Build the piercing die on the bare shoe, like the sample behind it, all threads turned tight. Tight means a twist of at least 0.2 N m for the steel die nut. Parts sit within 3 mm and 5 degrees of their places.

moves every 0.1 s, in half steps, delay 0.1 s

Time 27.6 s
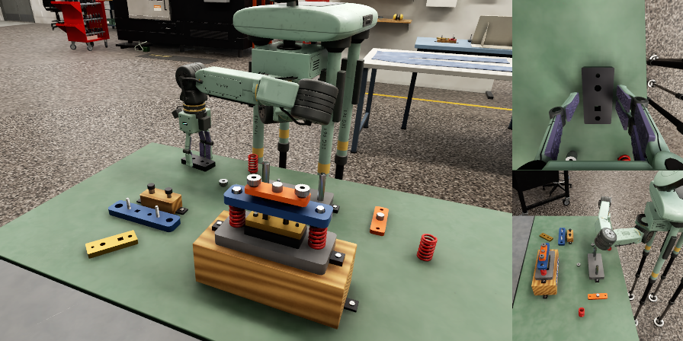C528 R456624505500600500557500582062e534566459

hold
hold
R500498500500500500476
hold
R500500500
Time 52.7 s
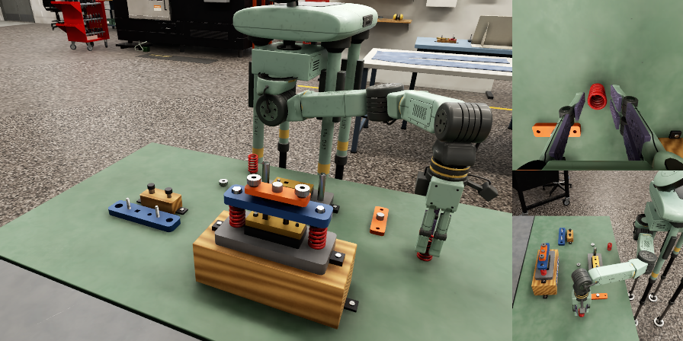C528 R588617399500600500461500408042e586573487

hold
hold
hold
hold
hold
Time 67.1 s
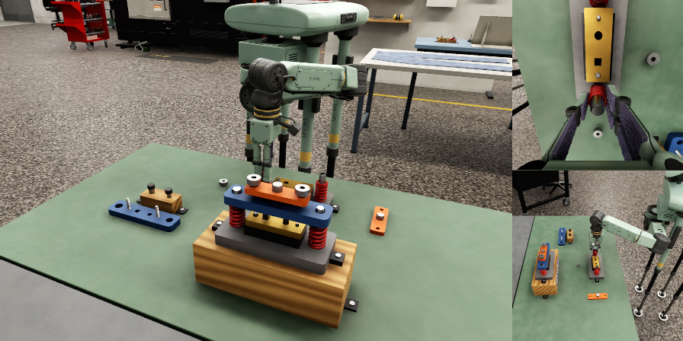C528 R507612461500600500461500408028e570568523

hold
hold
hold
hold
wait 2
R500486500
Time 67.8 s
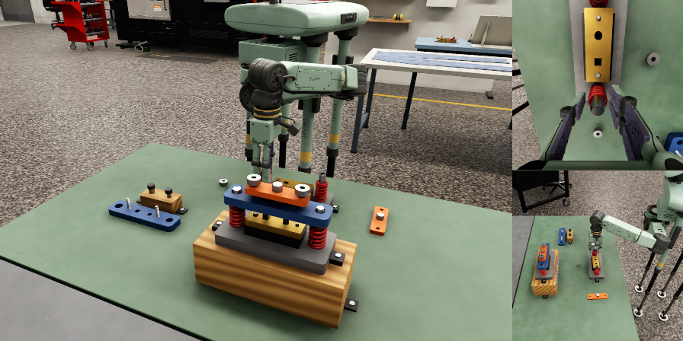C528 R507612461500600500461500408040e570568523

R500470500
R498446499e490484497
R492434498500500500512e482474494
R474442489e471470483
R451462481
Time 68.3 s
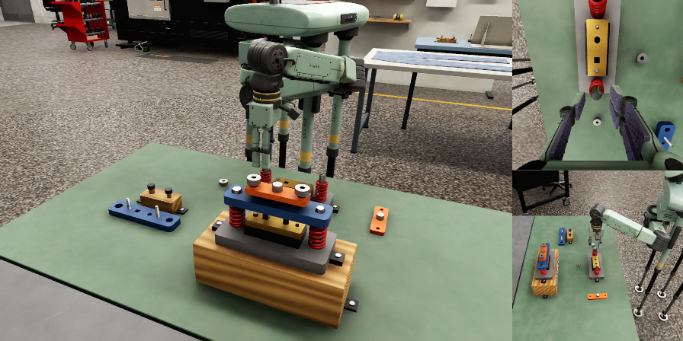C528 R505599460500600500461500408046e566562521

R426486468
R406502459
R398512457
R395516457
R393520456
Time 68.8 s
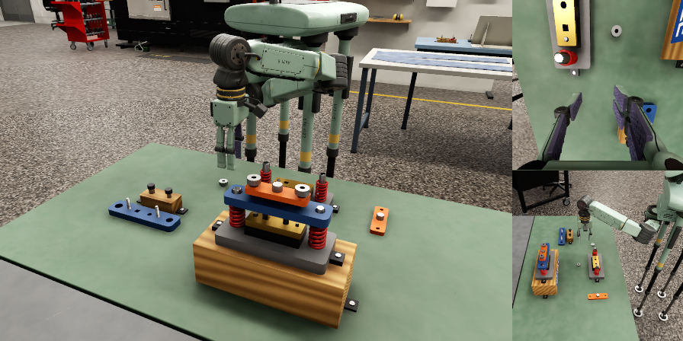C528 R484598451500600501461501408052e552560509

R394520455
R396520456
R393520456
R396520456
R398520457
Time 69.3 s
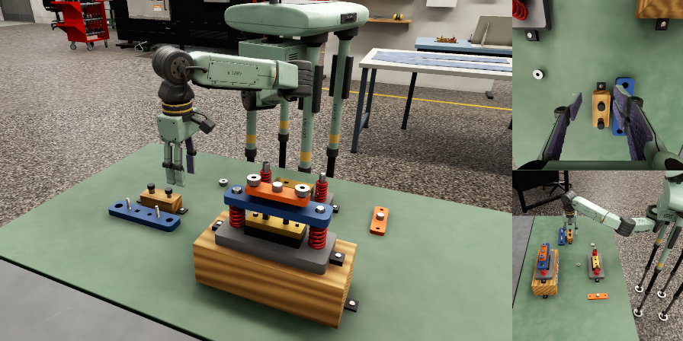C528 R456603439500600501461501408052e526561496

R409520461
R422520466
R455524478
R481526489
R494520494
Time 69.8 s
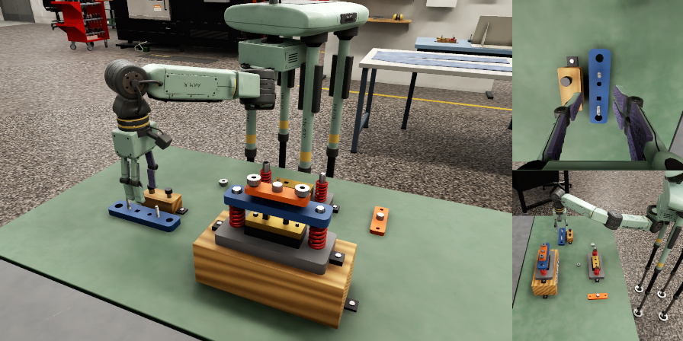C528 R437609431501600501461501408052e501566492

R498512499
R500506500
hold
hold
R495510501
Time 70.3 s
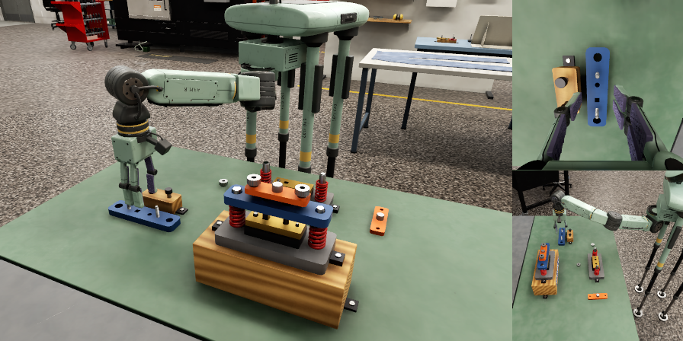C528 R436611431500600500461500408052e501567491

R489522503
R487530502
R490530501
R496528502
R499526502
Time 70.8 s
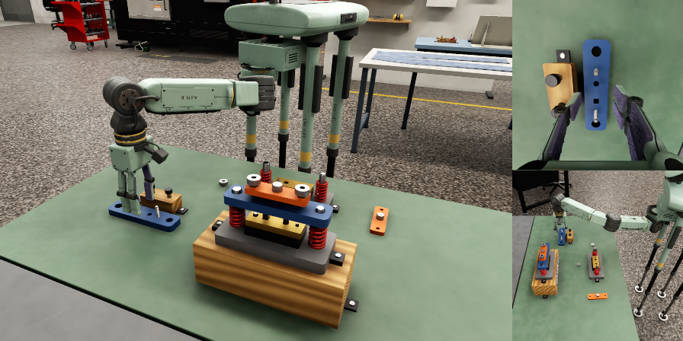C528 R434617432500600500461500408052e501569490

R502522501
R500518500
R500518500
R500518500
R500518500
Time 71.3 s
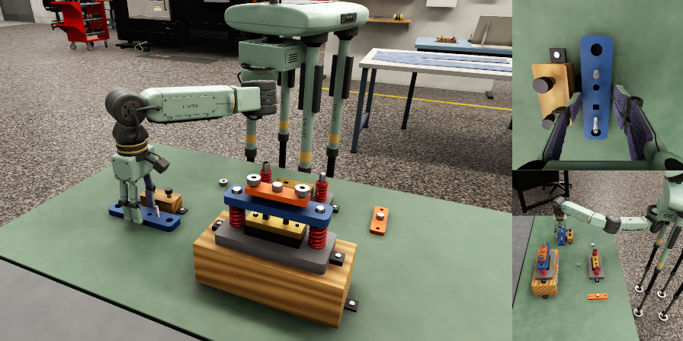C528 R434622432500600500461500408052e502572490

R500520500
R500516500500500500484
hold
hold
hold
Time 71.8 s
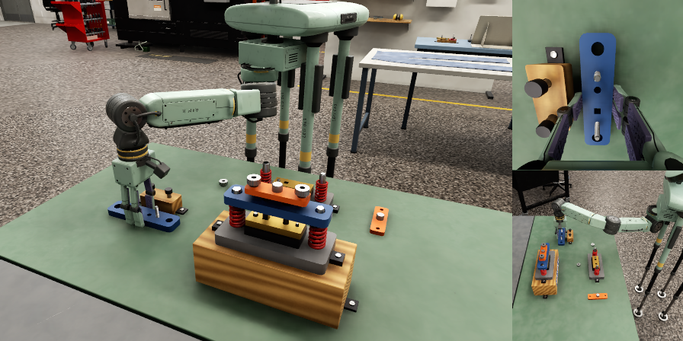C528 R434625432500600501461501408046e502573489

hold
hold
hold
hold
hold
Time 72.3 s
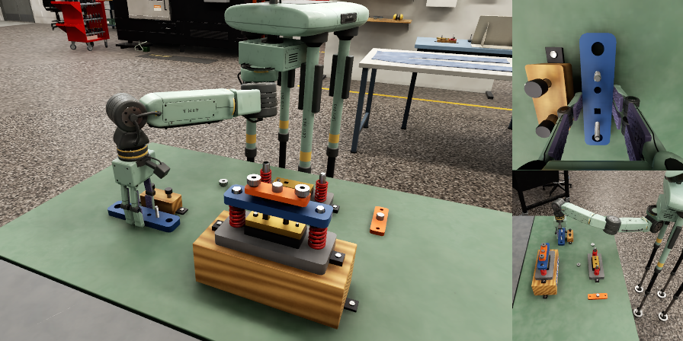C528 R434625432500600501461501408046e502573489

hold
R500488500
R500470500
R500436500
R502412501
R515404506
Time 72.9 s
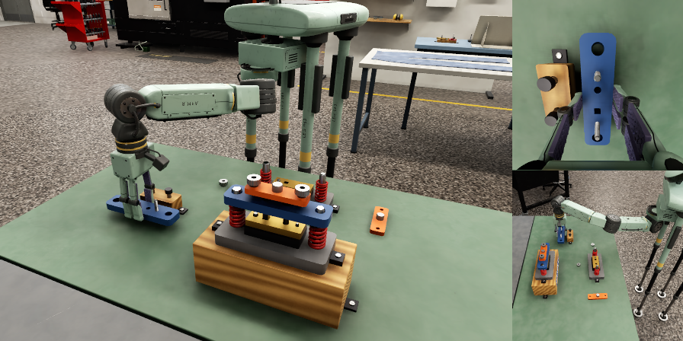C528 R434618431500600500461500408045e502571490

R534422508
R565446515e562480508
R592464521e593488510
R608472526e607486518
R611472528e605484526
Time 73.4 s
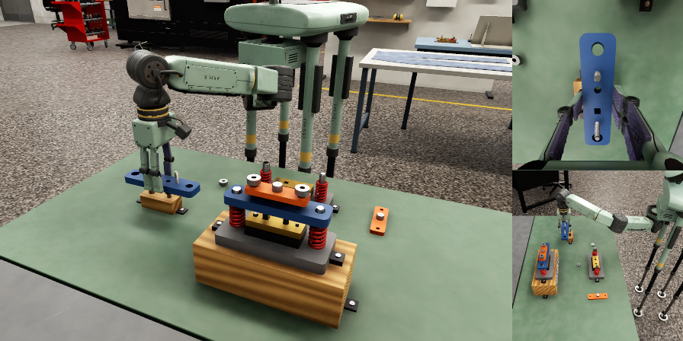C528 R449603435500600500461499408045e513564493

R613472529e603484534
R611472528
R613472529
R611476528
R614482527
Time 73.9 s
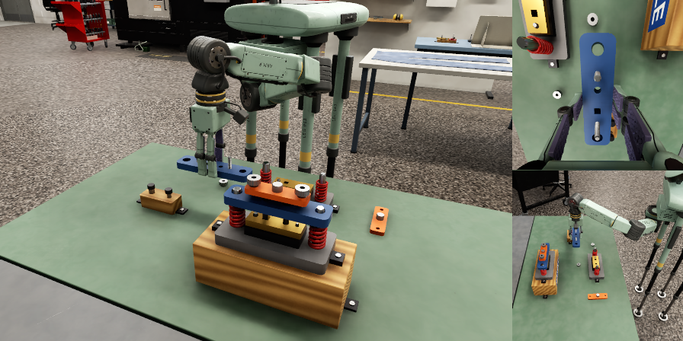C528 R479597443500600500461500408045e540560502

R616488528
R613490529
R613492529
R609492527
R603494525
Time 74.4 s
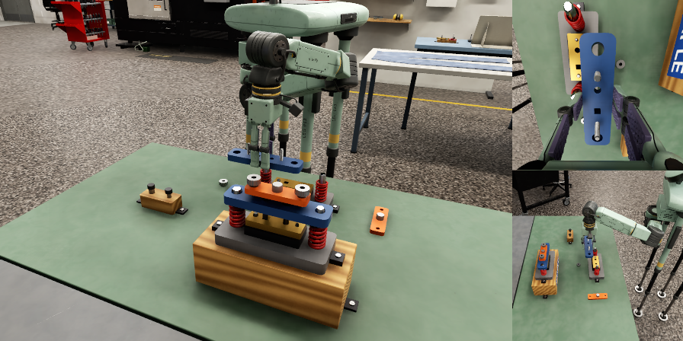C528 R509596450500600500461500408045e561560516

R578500520
R549506512
R525510505
R508508502
R500502500500502500500
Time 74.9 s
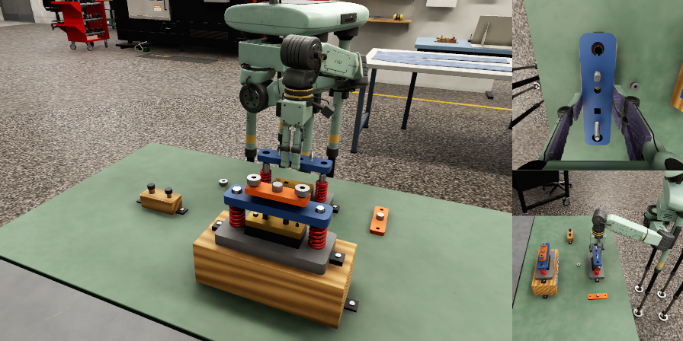C528 R524598453500600500461500408045e571563526

hold
hold
R499494502
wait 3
R502498501
R502502501
R502506501
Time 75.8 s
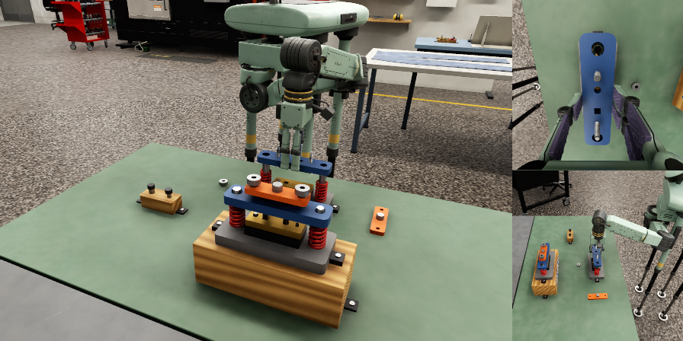C528 R524600453500600500460500408045e571564526

R500506500
R500512500
R500518500
R502518501
R501512503e505516499
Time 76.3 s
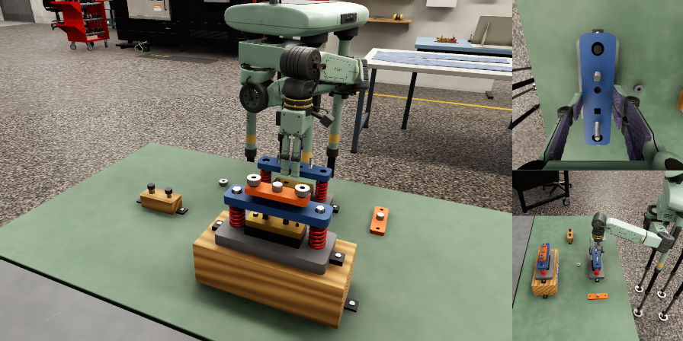C528 R524604453500600500460500408045e572566526

Re504512500
R500496500
hold
hold
R500500500500498500510
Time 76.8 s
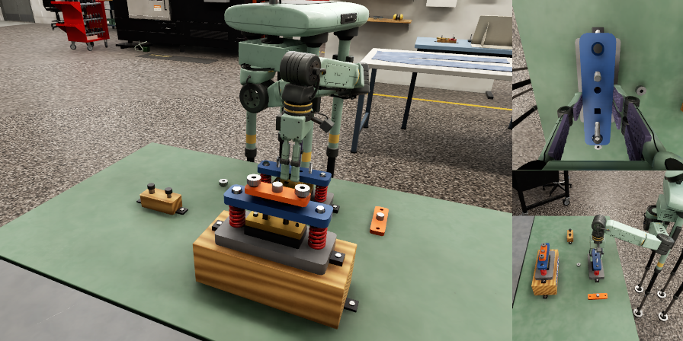C528 R524606453500600500460500408045e573568526

hold
R500500500500500500500
hold
hold
hold
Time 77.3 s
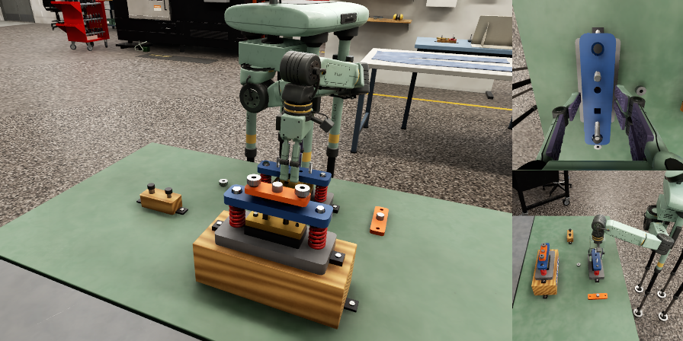C528 R524606453500600500461500408056e573568526

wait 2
R499486502
R499470502
R500446500
R494432499500500500475
R474440497
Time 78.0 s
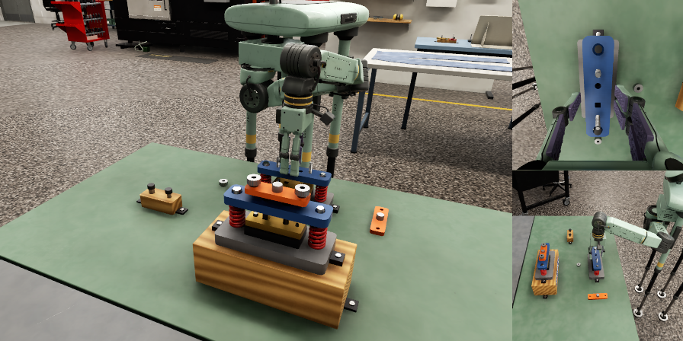C528 R524600453500600500461500408056e572565526

R450462494
R423484490
R401498487
R391510485
R389518484
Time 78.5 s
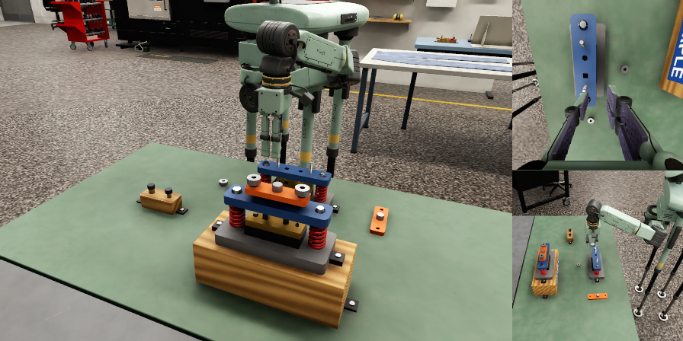C528 R508591451500600500461500408031e562558518

R389522484
R390526487
R390526487
R391526485
R391526485
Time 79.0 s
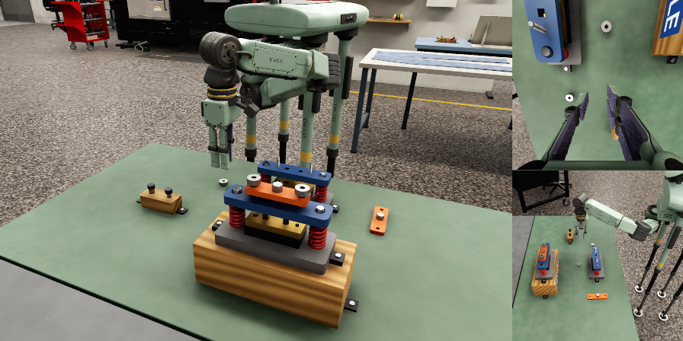C528 R479597447500600501461501408031e544558505

R391526485
R401522487
R414522489
R444524493
R470526496
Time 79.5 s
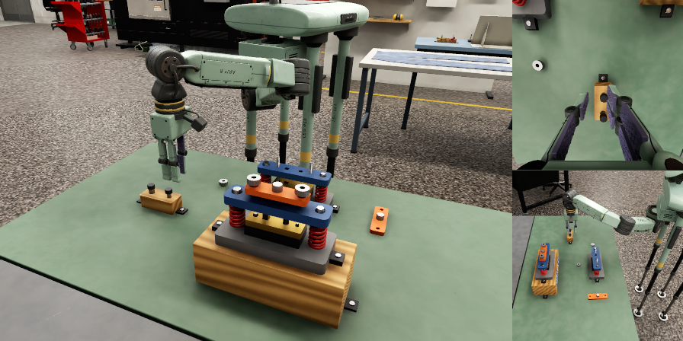C528 R452604444500600501461501408031e523561496

R489520496
R497510498
R500504500
hold
hold
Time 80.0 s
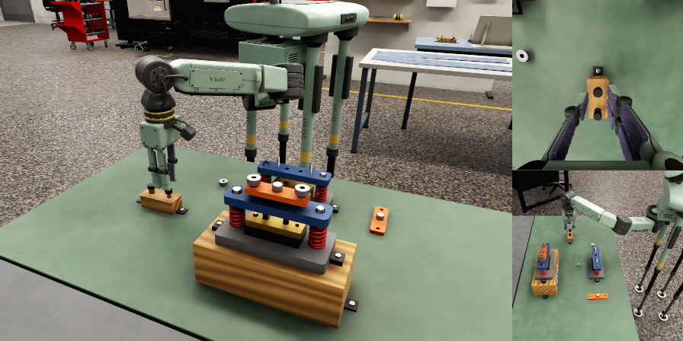C528 R448608443500600500461500408031e520563494

hold
R500512500
R500524500
R500526500
R500518500
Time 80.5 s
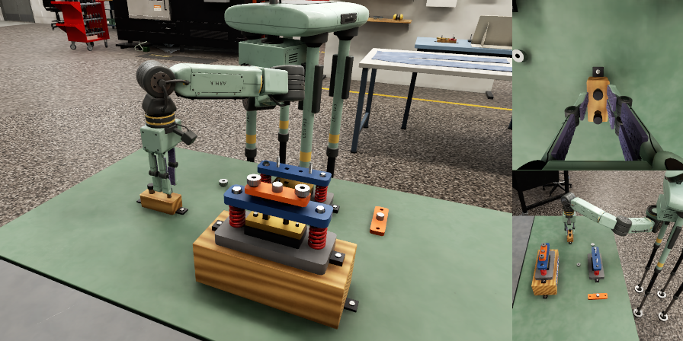C528 R448611443500600500461500408031e521564494

R501510498
hold
hold
R500498500500500500478
hold
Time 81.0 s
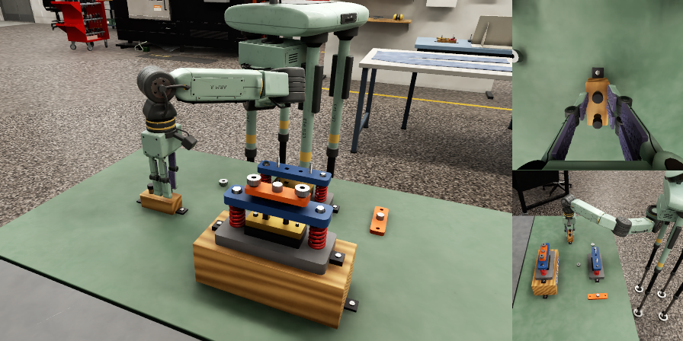C528 R448613443500600500461500408030e521565494

hold
hold
hold
hold
hold
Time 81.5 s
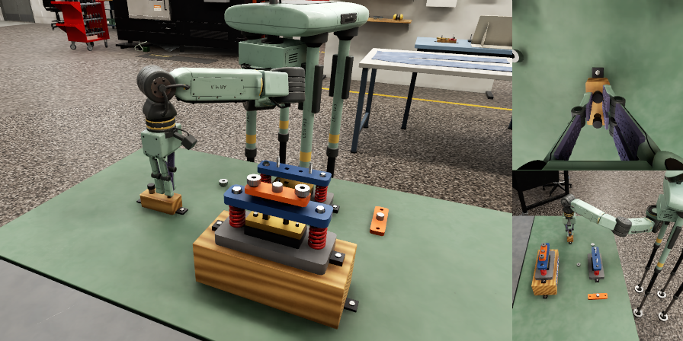C528 R448613443500600500461500408016e521565494

hold
hold
hold
R500486500
R500470500e495494501
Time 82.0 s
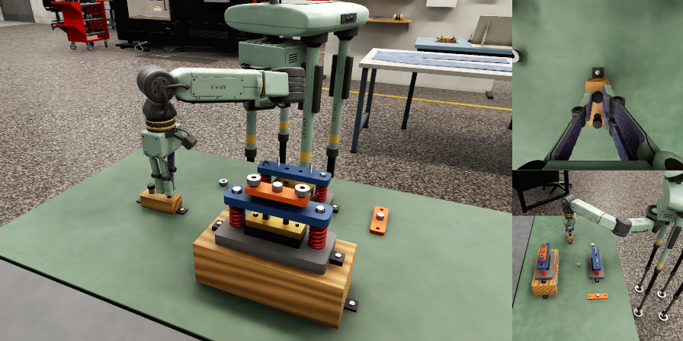C528 R448613443500600500461500408016e521565494

R500444500
R502426501
R514422504
R534430506
R566448506
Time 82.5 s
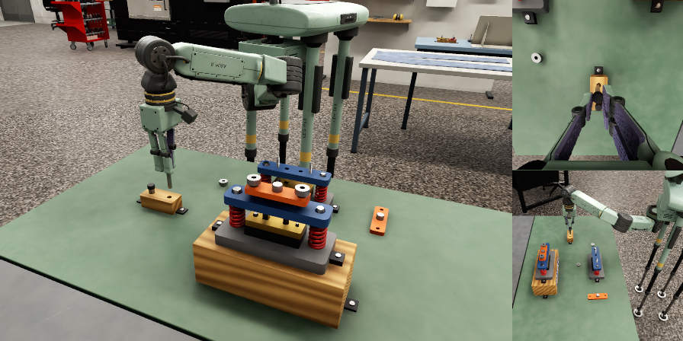C528 R450596443500600500461500408016e519559496

R590464508
R607470511
R609470512
R610470513
R610470513
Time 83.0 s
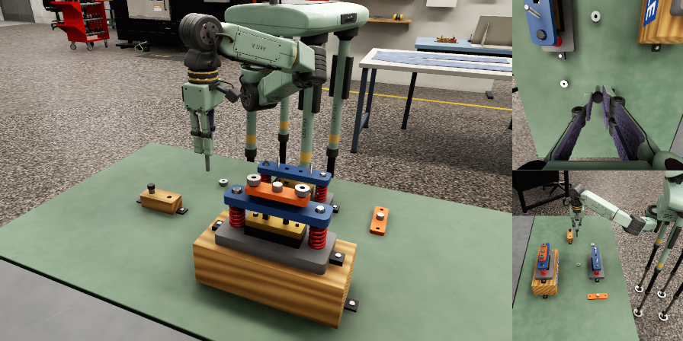C528 R475587446499600500461499408016e536554503

R609470512e564506533
R609470512e559520525
R610478511501500498500e557520529
R610484511e555512537
R611492512
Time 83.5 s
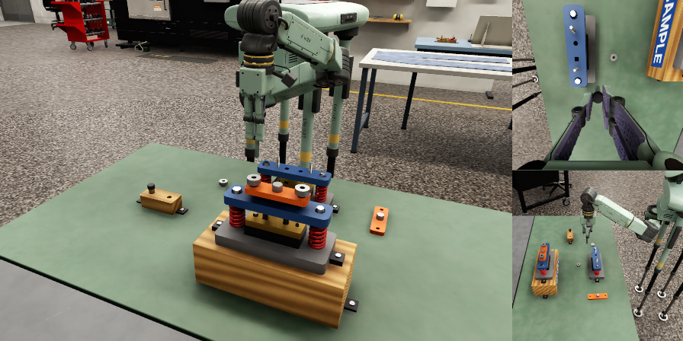C528 R504579449500600500461500408016e554556513

R607498511
R589510510
R563522507e532504533
R536536502
R513544501
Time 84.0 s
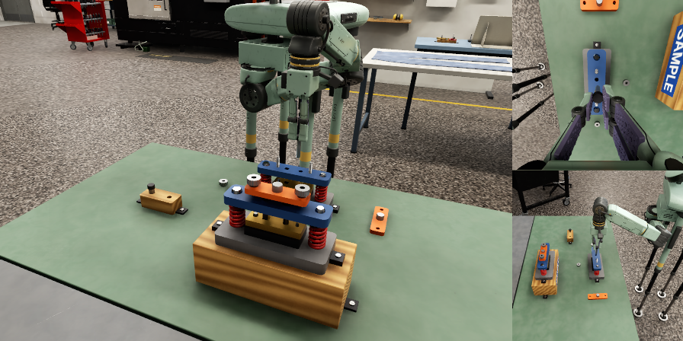C528 R527582452500600500461500408016e566558523

R502538501
R500524500e507500508
R500508500e502492508
hold
R500500500
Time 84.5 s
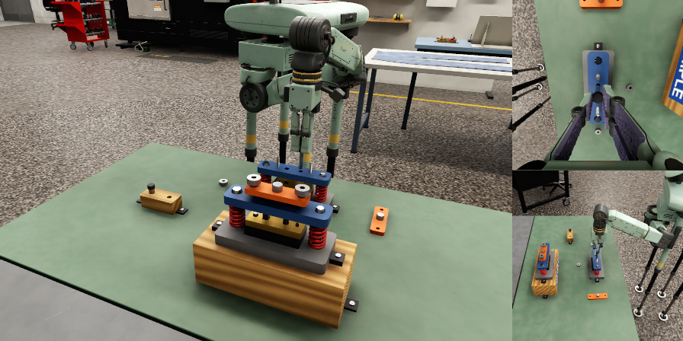C528 R528589452500600500461500408016e569560525

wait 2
R501504498
R501508498
R501512498
R501512498
R502516501
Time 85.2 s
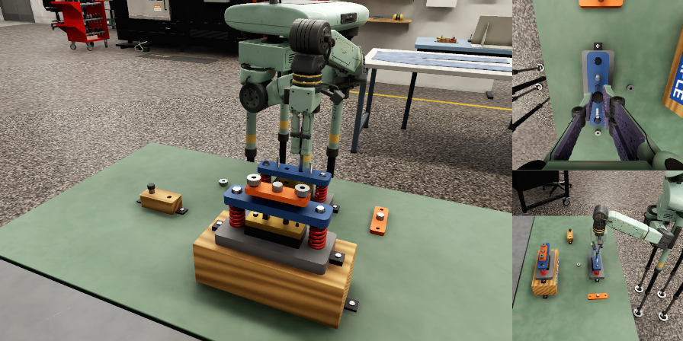C528 R528590452500600500461500408016e569561525

R500522500
R500528500
R500532500
R500532500
R500530500
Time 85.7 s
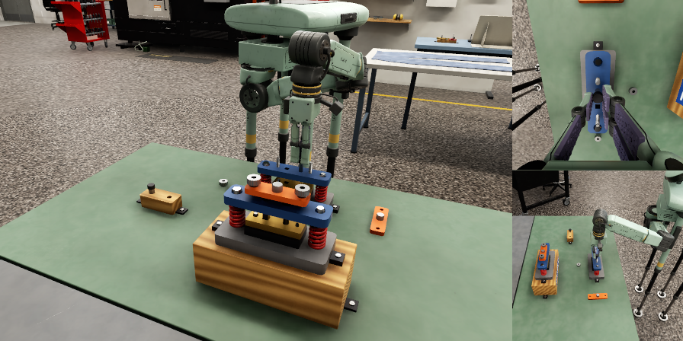C528 R528598452500600500461500408016e572565526

R500526500
R500516500
R500508500
hold
hold
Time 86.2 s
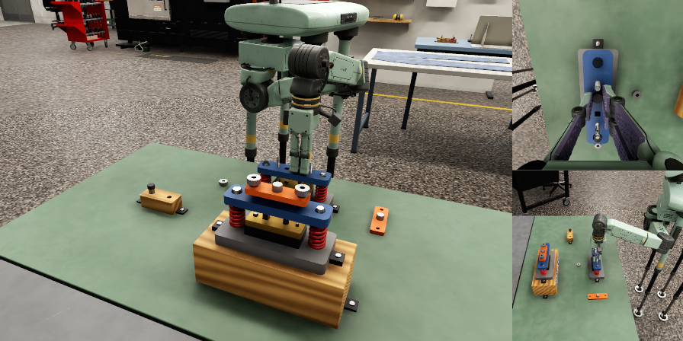C528 R528602452500600500461500408016e573567526

R500502500500500500512
hold
hold
hold
hold
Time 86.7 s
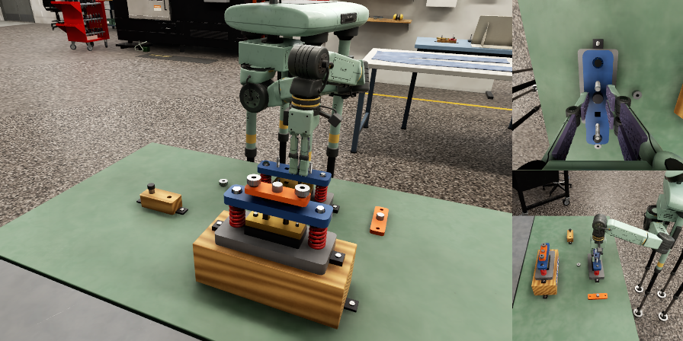C528 R528603452500600500461500408028e573567526

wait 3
R500486500
R498470499500500500503
R493454500
R481446501
R454458499
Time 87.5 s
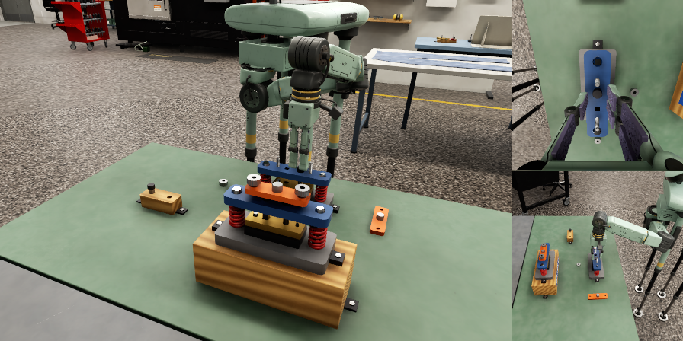C528 R528597452500600500461500408031e571564526

R428478497
R405496496
R391502497
R388508497
R389514496
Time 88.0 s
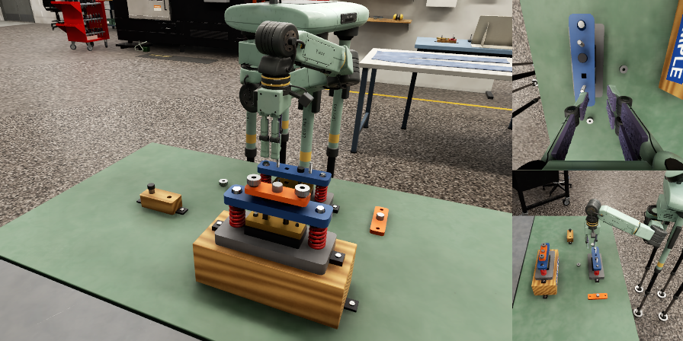C528 R505591451500600500461500408031e558558515

R392518495
R389522496
R389522496
R391522497e432508458
R391522497e427514458
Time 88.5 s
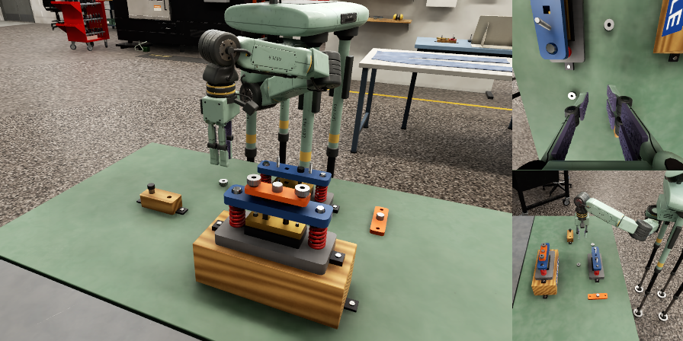C528 R478596450501600500461501408031e545558506

R389522496e421510461
R389522496
R394520496
R400520497
R416518497
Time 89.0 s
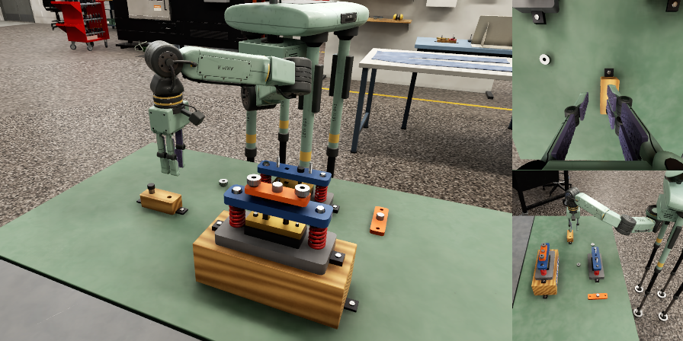C528 R449602449501600501461501408031e523560496

R445522498
R470524499
R491520499
R498510499
hold
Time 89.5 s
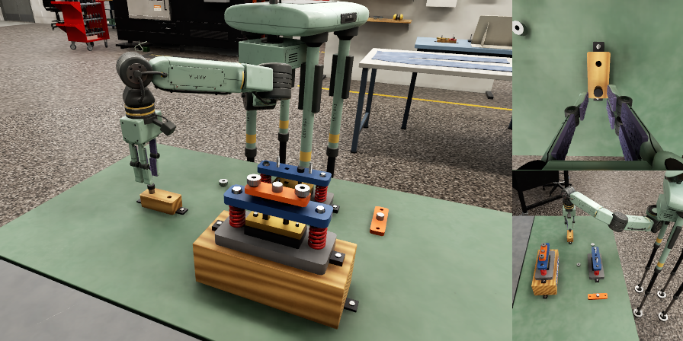C528 R436608448500600500461500408031e512563493

hold
R500500500
hold
R500508500
R500520500
R501524498
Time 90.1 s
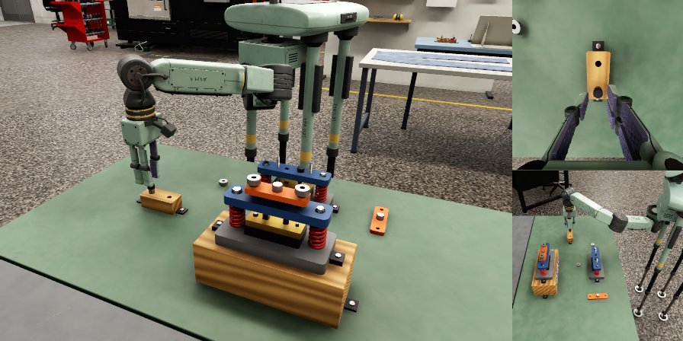C528 R436609448500600500461500408031e512563493

R500522500
R500514500
hold
hold
R500500500500500500478
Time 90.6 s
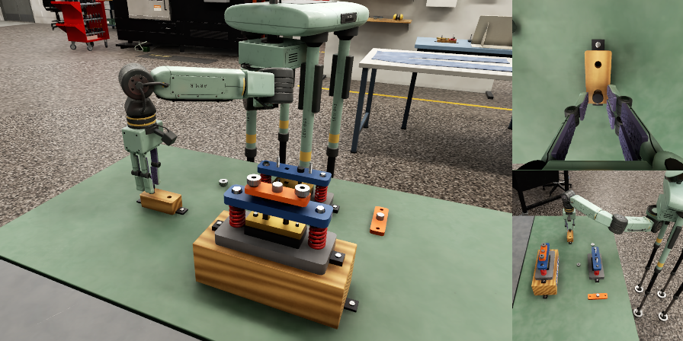C528 R436613448500600500461500408031e513565492

hold
hold
hold
hold
hold
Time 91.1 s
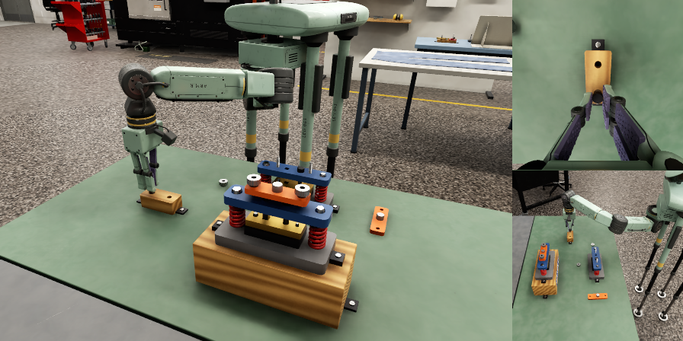C528 R436613448500600500461500408017e513565492

hold
hold
hold
hold
R500486500
R500468500
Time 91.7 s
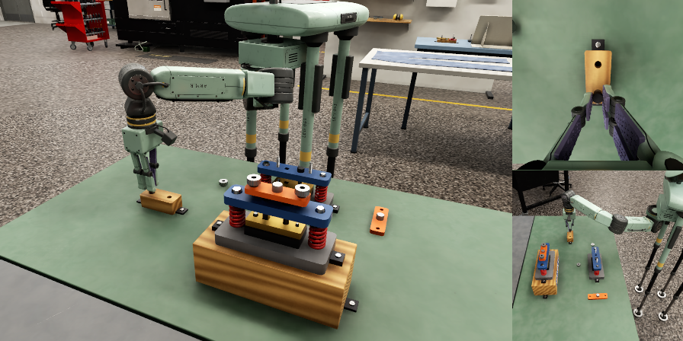C528 R436613448500600500461500408016e513565492

R500440500
R503424499
R520422502
R542436504
R573456506
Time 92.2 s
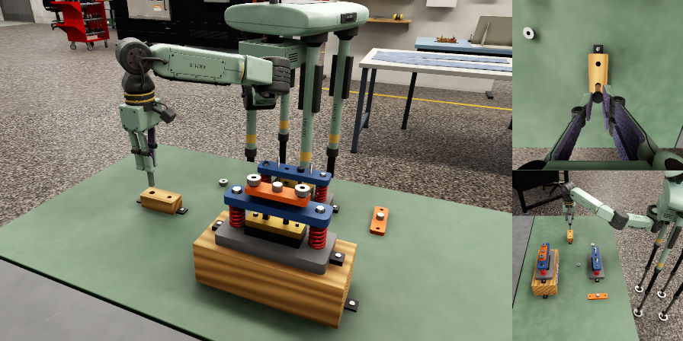C528 R437598448500600500461500408016e512558495

R597468508
R612472510
R611474512e585496529
R614474511
R613474508
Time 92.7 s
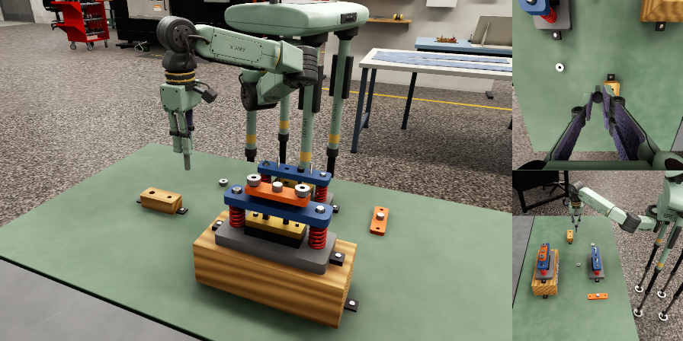C528 R462588450500600499461499408016e532554502

R615472509
R612472510e568506538
R612474510e564518533
R615476509e561524531
R615484509
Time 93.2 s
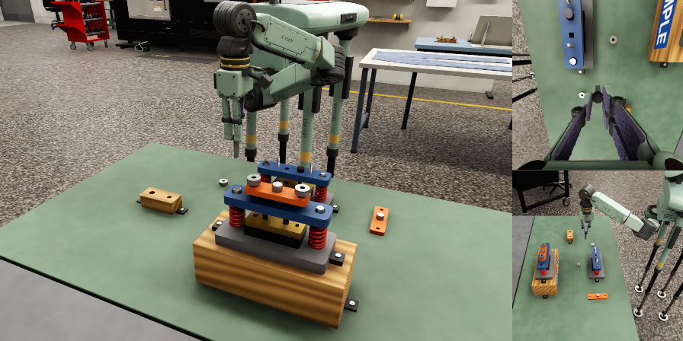C528 R492581453499600500461499408016e551555512

R611492509
R593504508e547502543
R569518505e537504536
R538536502e528514523
R516548500e520512517
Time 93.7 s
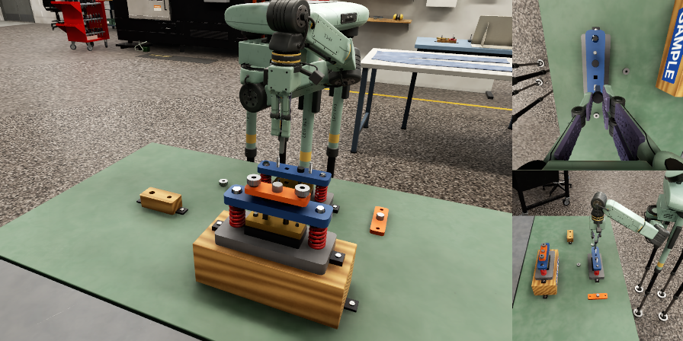C528 R518581455500600500461500408016e565558522

R504540500
R500522500
R500508500
hold
R500500500
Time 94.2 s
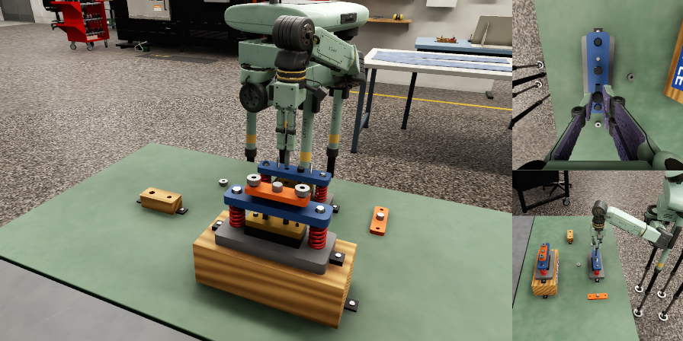C528 R520589455500600500461500408016e568560524

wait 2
R500504500
R500508500500502500500
R501512498
R500512500
R500516500
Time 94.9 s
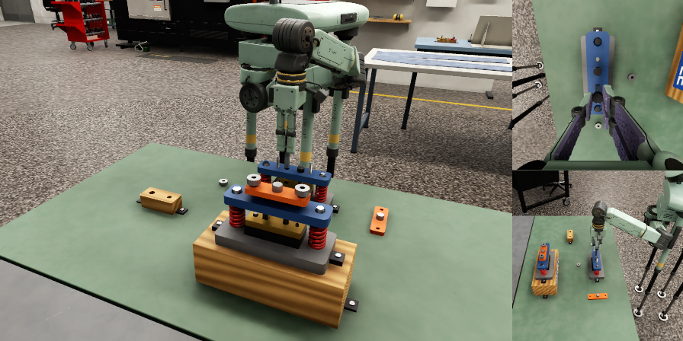C528 R520590455500600500460500408016e569561524

R500520500
R500528500
R500532500
R500534500
R500532500
